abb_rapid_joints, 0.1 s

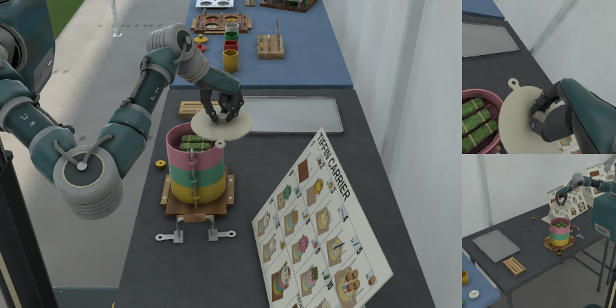R joints 66 41 -59 121 55 -84 43, 503 -42 272, 1 1 -100, 89 45 1, 10, tips 15 33 124, 24 54 125, 6 61 125, -10 43 56, -22 42 51. Torso joints 773. Base. Camera 560 -1035 867, -3 82 -58, 100 3 -1
MoveAbsJ [65.5,41.1,-58.7,120.8,54.6,-84.2,42.6], vmax, fine, tool0;
g_MoveTo 9.8;
Set_thumb [15.1,32.9,123.8];
Set_index [23.7,54.4,124.8];
Set_middle [6.1,60.9,125.5];
Set_ring [-10.4,42.9,55.7];
Set_little [-21.9,42.1,50.6];
Set_torso [772.6];
Set_base [0.0,0.0,0.0];

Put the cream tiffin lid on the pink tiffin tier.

MoveAbsJ [65.6,41.1,-58.6,120.9,54.7,-84.3,42.6], vmax, fine, tool0;
g_MoveTo 0.4;
Set_thumb [14.4,42.4,121.1];
Set_index [23.2,53.1,124.2];
Set_middle [5.8,52.0,121.5];
Set_ring [-10.6,43.2,55.7];
Set_little [-21.5,42.1,50.5];
Set_base [0.8,1.2,0.0];
